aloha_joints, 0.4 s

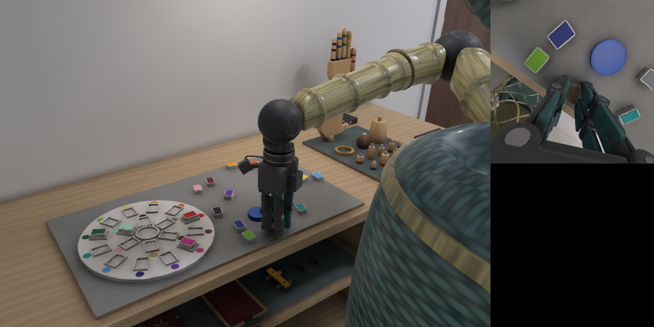R joints 106 34 79 129 99 80 65, 515 -10 35, 0 0 -100, 48 -88 0, 20. Torso joints 473. Camera -166 452 578, 78 -44 -44, -49 -87 0
[1.857, 0.599, 1.382, 2.259, 1.736, 1.403, 1.127, 0.18, 0.473]

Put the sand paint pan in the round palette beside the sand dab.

[1.873, 0.599, 1.392, 2.256, 1.759, 1.411, 1.125, 0.14, 0.473]
